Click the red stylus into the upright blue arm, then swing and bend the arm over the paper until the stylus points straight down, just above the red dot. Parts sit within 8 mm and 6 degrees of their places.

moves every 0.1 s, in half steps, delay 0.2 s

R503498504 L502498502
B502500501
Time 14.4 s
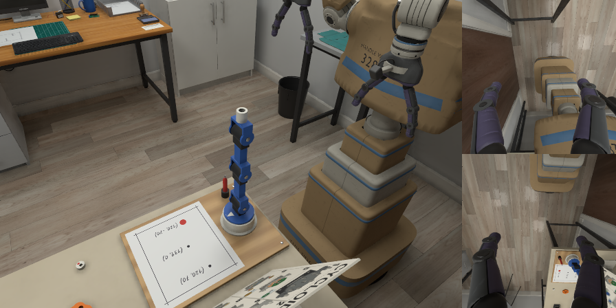C541 R541582462500600500552500415126t500426646i500574647e572523509 L586601397500600500448500585126t500575646i500426647e638531381

B507499504
B513497509
B519496513
R498500502 B525495517
B531494520
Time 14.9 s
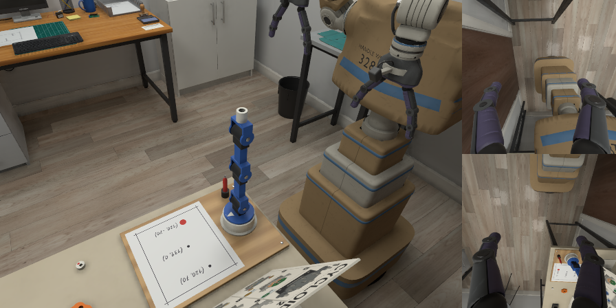C541 R538582459500600500554500416126t500426646i500574647e569523507 L584601394500600500446500584126t500575646i500426647e637531380

B536493523
B540493525
B544493528
B544492529
B546492530
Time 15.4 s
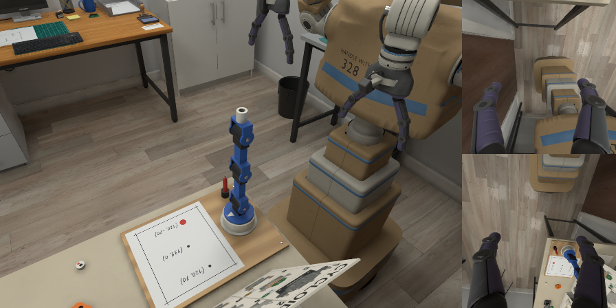C541 R523582444500600500560500420126t500426646i500574647e551523494 L574601383500600500440500580126t500575646i500426647e628531373

B546492530
L500498502 B543492528
B542492527
B538493524
B533494521
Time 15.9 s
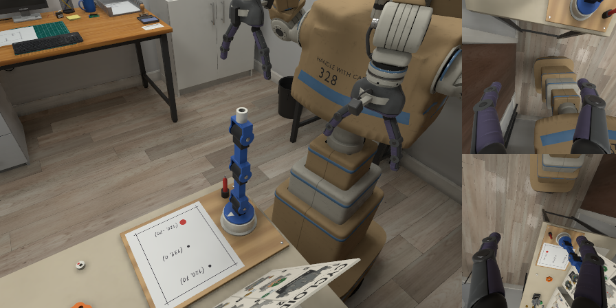C541 R506582422500600500569500427126t500426646i500574647e529523476 L563601367500600500431500573126t500575646i500426647e618531363

B528495518
B522496515
B516497511
B510498506
hold
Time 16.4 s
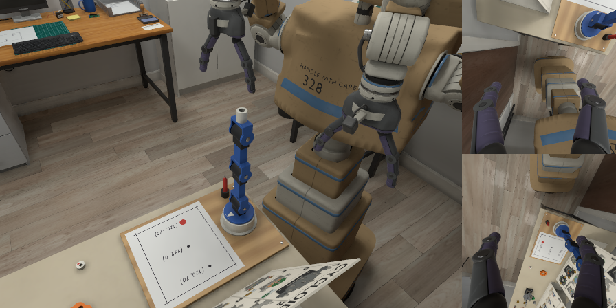C541 R496582407500600500573500432126t500426646i500574647e514523461 L557601356500600500427500568126t500575646i500426647e612531356

hold
hold
hold
hold
hold
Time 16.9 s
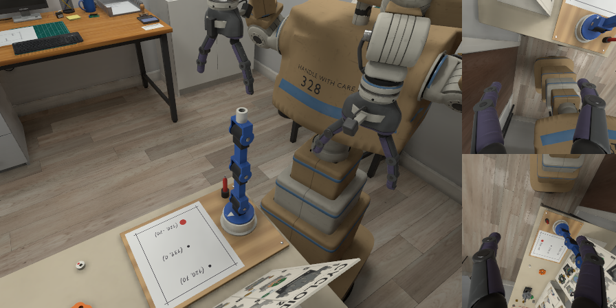C541 R495582406500600500574500433126t500426646i500574647e512523459 L556601355500600500426500567126t500575646i500426647e611531354

hold
R501508504498496500500t500503500i500497500
R498516502494490501500t500512500i500488500
R496530501486482500500e422508542
R498540498480476501500t500510499i500489499e401518551
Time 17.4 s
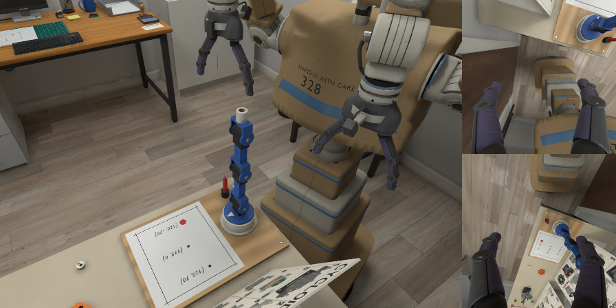C541 R495583405500600500575500434126t500428646i500572647e510523459 L556601355500600500426500567126t500575646i500426647e611531354

R498544498476472502500t500507499i500490499e403530549
R497546496474470502500t500506500i500489500e411536547
R497550496474468502500t500505500i500488500e422540545
R497548496474468502500t500506500i500487500
R497550496476470500500t500507500i500488500
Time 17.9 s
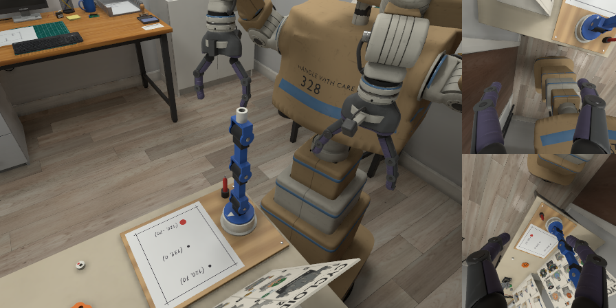C541 R494595404500598481589491455093t500443646i500553647e488528471 L556601355500600500426500567126t500575646i500426647e611531354

R497550496476470500500t500508500i500488500
R497550496474470502500t500508500i500488500
R497550496474470502500t500508500i500490500
R497550496476468502500t500508500i500495500
R497550496476468502500t500509500i500496500
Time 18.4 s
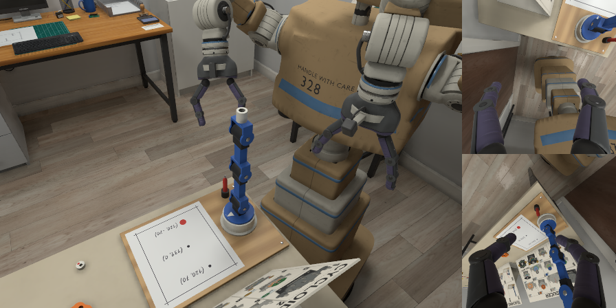C541 R493609401507591460598486484064t500454646i500535647e472540481 L556601355500600500426500567126t500575646i500426647e611531354

R495552497476470502500t500512500i500498500
R495552497476470502500t500507499i500487497e468558530
R495552495474470502500t500503500i500499500
R497550494474470502500t500507499i500490498
R495552495476468502500t500502500i500505501
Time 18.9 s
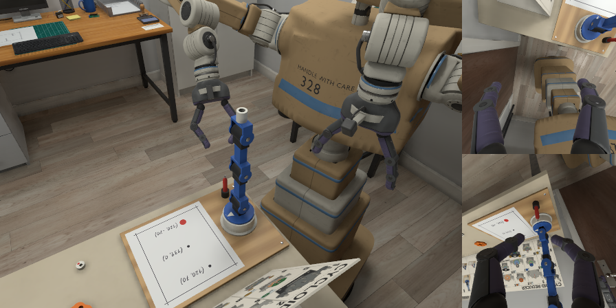C541 R492623400519581445598487516041t500468645i500526645e461555489 L556601355500600500426500567126t500575646i500426647e611531354

R495550495476470502500
R497550494476470502500t500498501
R497546494478472502500
R497534496482480503500
R498522498488488502500
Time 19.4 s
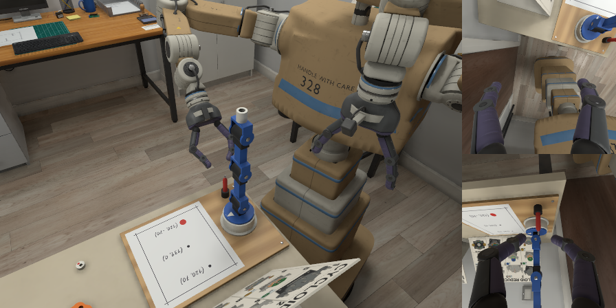C541 R491637397535569436589496544042t500470646i500529646e456571495 L556601355500600500426500567126t500575646i500426647e611531354

R502510500494494501500
hold
hold
R502496502500500500500
hold
R502498500t500506500i500495501
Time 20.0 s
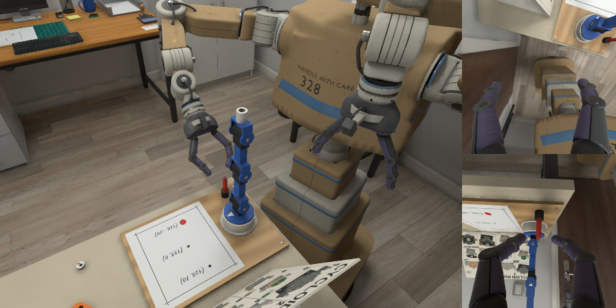C541 R490641397540564434586500552043t500469646i500529646e455577496 L556601355500600500426500567126t500575646i500426647e611531354

R507504493t500503499i500496499
R512510486t500514496i500481494
R516518475t500505500i500495500
R521526470e501510455
R518524473t500501502i500502503
R513516482t500510497i500485495
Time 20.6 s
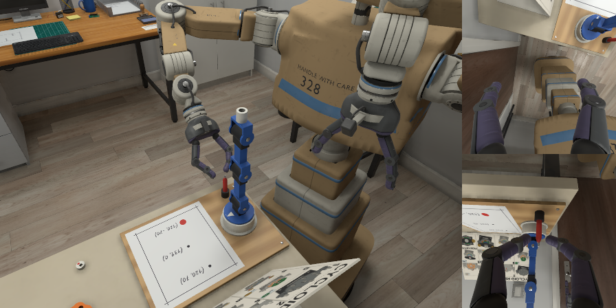C541 R492644394540564435585500552020t500480644i500517644e455579492 L556601355500600500426500567126t500575646i500426647e611531354

R507506493t500502500i500498500
Rt500507498i500489497
Rt500496502i500507503
hold
Rt500495501
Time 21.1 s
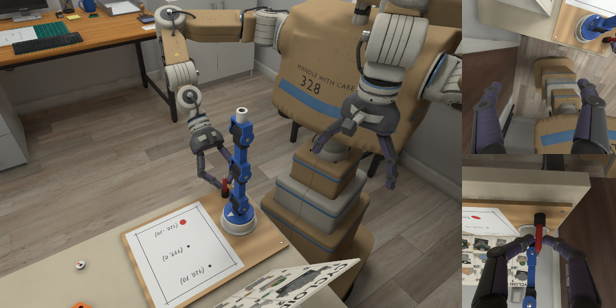C541 R494648390540564434586500552013t500484645i500513645e455580487 L556601355500600500426500567126t500575646i500426647e611531354

hold
Rt500499500
R504494501
hold
hold
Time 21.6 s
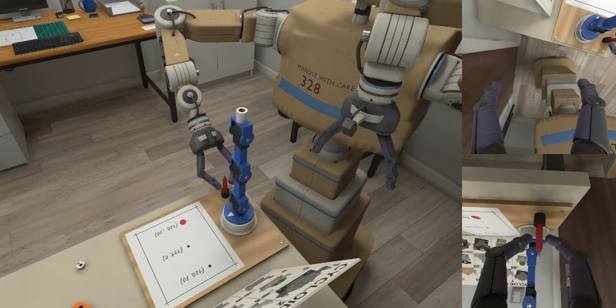C541 R494648390540564434586500552022t500480646i500519647e455580487 L556601355500600500426500567126t500575646i500426647e611531354

hold
Rt500505500i500495500
hold
Rt500505500i500495500
Rt500505500i500494500
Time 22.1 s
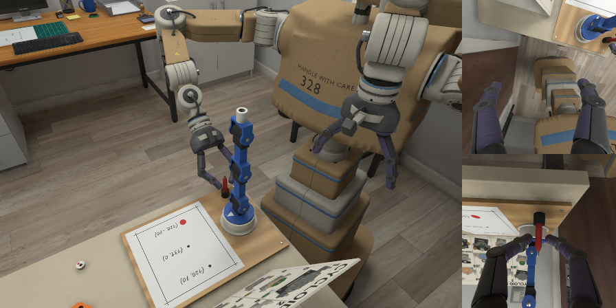C541 R495647390540564434586500552018t500482646i500517647e455580487 L556601355500600500426500567126t500575646i500426647e611531354

Rt500505500i500495500
Rt500505500i500494500
Rt500511495i500483492
Rt500521488i500467479
Rt500530480i500456466
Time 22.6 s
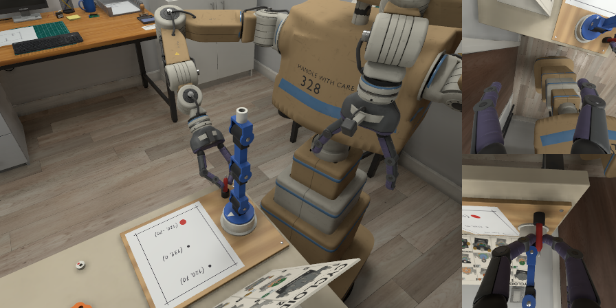C541 R495647390540564434586500552008t500488647i500513648e455580487 L556601355500600500426500567126t500575646i500426647e611531354

Ri500458468
R502492500t500530481i500458469
R502484502
R502466502t500529482
R502442500
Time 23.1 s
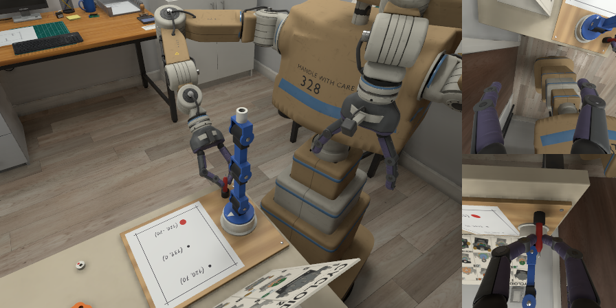C541 R495647390540564434586500552005t500489645i500511646e455580487 L556601355500600500426500567126t500575646i500426647e611531354

R502420500
R504404499
R503394495e511442504
R507392491e514442498
R508394487e515446493
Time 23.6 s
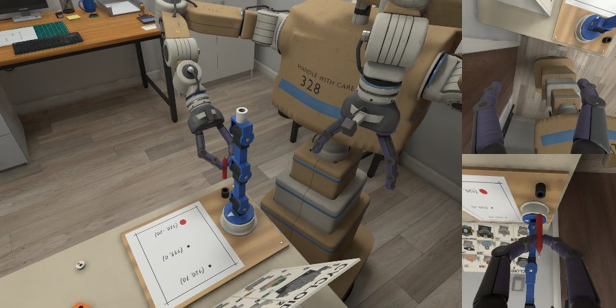C541 R495628390539564434586500551005t500489645i500511646e456572490 L556601355500600500426500567126t500575646i500426647e611531354

R510394484e518448489
R509390482e522446484
R511390482e523450480
R511392482e525450480
R509394482e529450479
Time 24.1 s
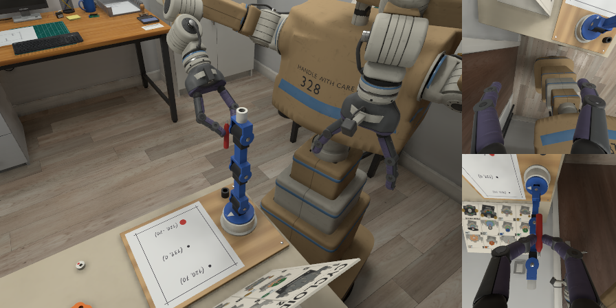C541 R496600386540564434586500552004t500489645i500511646e461557489 L556601355500600500426500567126t500575646i500426647e611531355

R510394484e531452479
R510392484e536450474
R513402480
R513416471
R518446462
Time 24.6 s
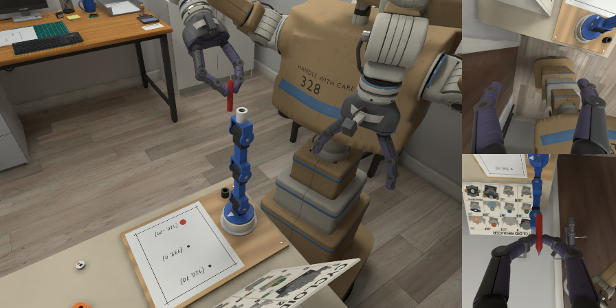C541 R498572381540564435586500552004t500489645i500511646e469543484 L556601355500600500426500567126t500575646i500426647e611531355

R523474454
R521496456
R515504467
R509504480
R505500493
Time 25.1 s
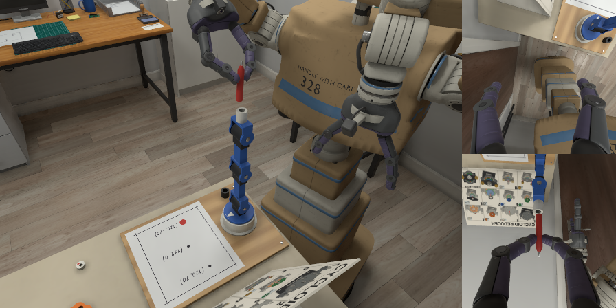C541 R502563370540565435585500552004t500489645i500511646e477536473 L556601355500600500426500567126t500575646i500426647e611531354

hold
hold
hold
hold
R502500502500500498500
R502502502
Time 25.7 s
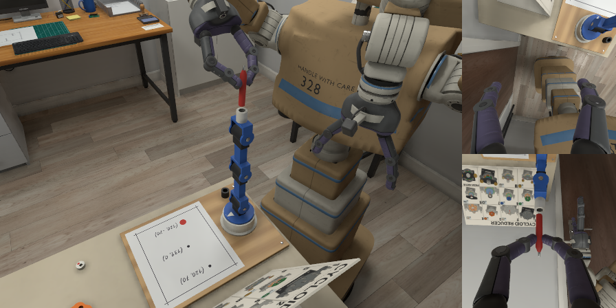C541 R503564368540564434586500552004t500489645i500511646e478537471 L556601355500600500426500567126t500575646i500426647e611531354

R502502502
R502504502500500498500
R502506502
R502508502
R502508502
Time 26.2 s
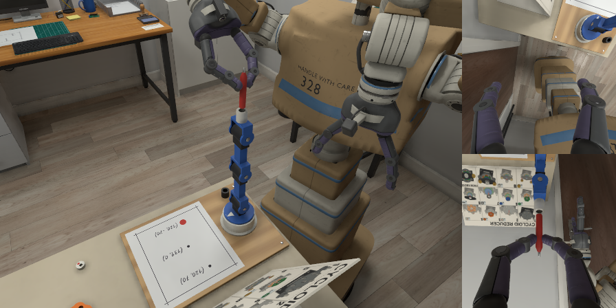C541 R503565368541564434586499552004t500489645i500511646e477538471 L556601355500600500426500567126t500575646i500426647e611531354

R503510504
R503510504
R502508502
R502508502
R502510502
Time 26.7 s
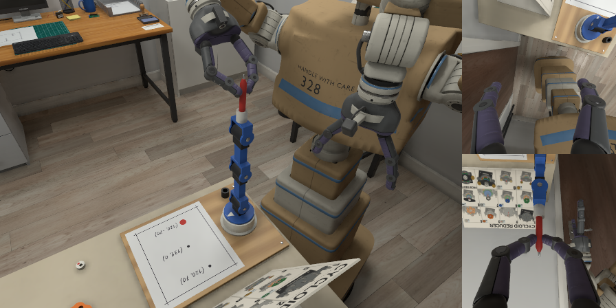C541 R503568368541563434586499552004t500489645i500511646e475539471 L556601355500600500426500567126t500575646i500426647e611531354

R502510502
R502508502
hold
hold
hold
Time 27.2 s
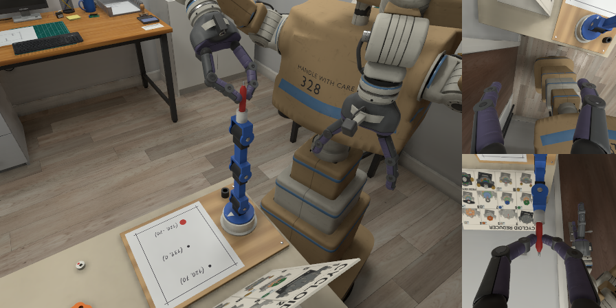C541 R503571368541563434586499552004t500489645i500511646e474541471 L556601355500600500426500567126t500575646i500426647e611531354

R502504502
R502510502
R502512502
R502514502502500500500
R502516502
R500518502
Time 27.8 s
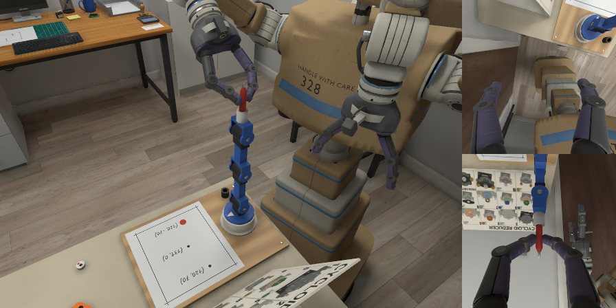C541 R503572368541563434585499552004t500489645i500511646e473542472 L556601355500600500426500567126t500575646i500426647e611531354

hold
hold
R500510500
R502504500
R502500500
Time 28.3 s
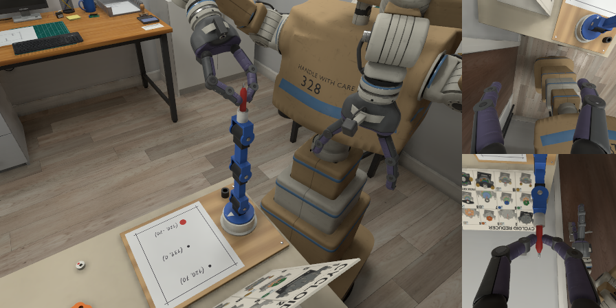C541 R503572368541563434585499552004t500490645i500511646e473542472 L556601355500600500426500567126t500575646i500426647e610531354

R502496502
R502494502
R502492502
hold
hold
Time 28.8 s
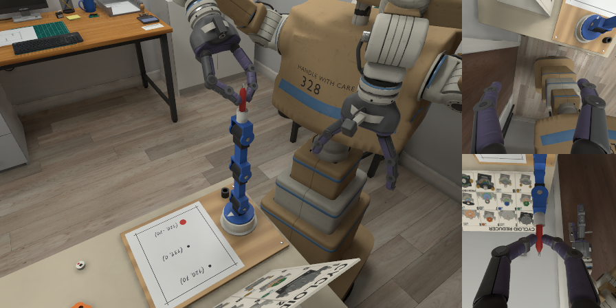C541 R503572368541564435585498552004t500490645i500511646e474541471 L556601355500600500426500567126t500575646i500426647e611531354

hold
R502496502t500516492i500475487
Rt500501500i500499500
R503498504496500499500t500498500i500502500
R503498504491500495500t500496500i500504500
R502500502482500491500t500490499i500511499
R500504502475500486500t500487500i500513500e460544529
R499516504473500484500t500491500i500509500
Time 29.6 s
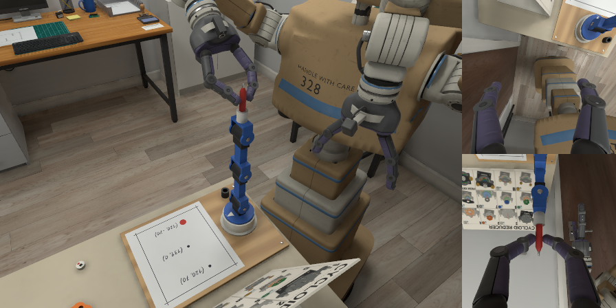C541 R503572368542561433585499552011t500486646i500513647e472543472 L556601355500600500426500567126t500575646i500426647e611531354

R501526506471500483500t500497501i500504500
R501546504471500483500
R501564504471498483500
R500576502471498483500
R500578502469500483500
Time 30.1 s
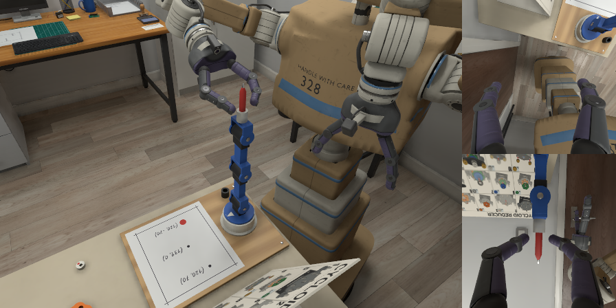C541 R503577368548537421585499552032t500475646i500524646e461559481 L556601355500600500426500567126t500575646i500426647e611531354

R500568502471500483500
R501552504473500484500
R502532502480500487500
R502514502487500492500
R502504502491500495500
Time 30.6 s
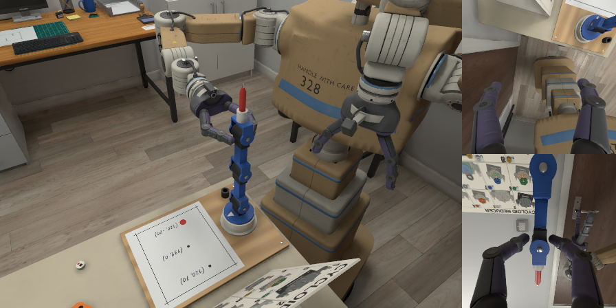C541 R503595369552508415585500552032t500476646i500524646e456584484 L556601355500600500426500567126t500575646i500426647e611531354

hold
hold
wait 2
R504496499
R506496499
hold
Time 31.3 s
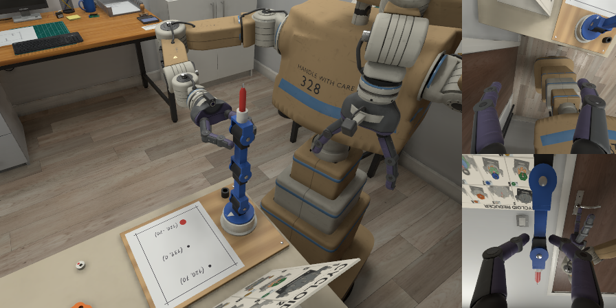C541 R503597369552499415585500552032t500476646i500524646e456589484 L556601355500600500426500567126t500575646i500426647e611531354

R504498501
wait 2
Rt500505500i500495500
hold
Rt500505500
Rt500505500i500495500
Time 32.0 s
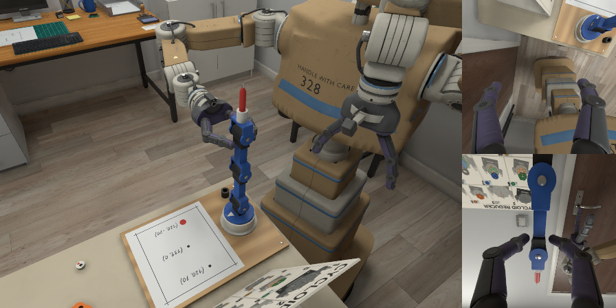C541 R503597369552500415585500552030t500477646i500524646e456589484 L556601355500600500426500567126t500575646i500426647e611531354

Rt500505500i500496500
Rt500505500i500495500
Rt500500499i500495500
Rt500507497i500491497
Rt500520491i500474487
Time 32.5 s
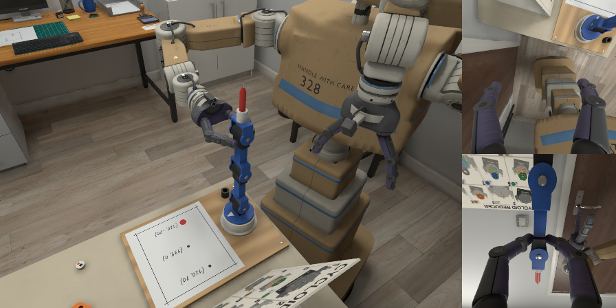C541 R503597369552500415585500552017t500483646i500517647e456589484 L556601355500600500426500567126t500575646i500426647e611531354

Rt500531483i500461474
Rt500532481i500458471
R500498500503500495500t500532481
R498498500507500491500t500531482
R494498499511500484500
R491498497516500475500e501498494
R489500494519500468500
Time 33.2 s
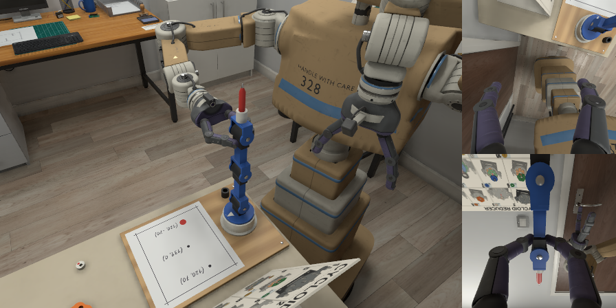C541 R503597368552500415585494552013t500486645i500515646e456589484 L556601355500600500426500567126t500575646i500426647e611531354

R487500492521500466500
R485502492521502466500
R483504493521504466500
R479506493519508468500
R474508492519512468500
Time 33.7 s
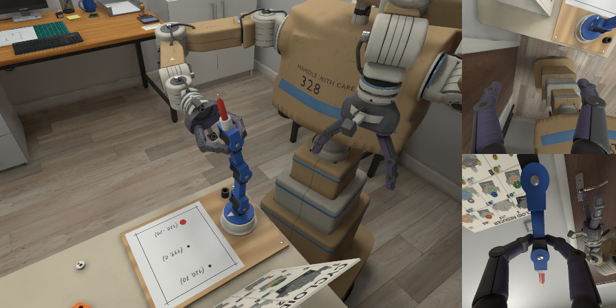C541 R498597366552500414579462548013t500486645i500515646e456590483 L556601355500600500426500567126t500575646i500426647e611531354

R470512493519514466500
R468514493516514465500
R464516494514514465500
R462520492515514467500
R463518494513514467500
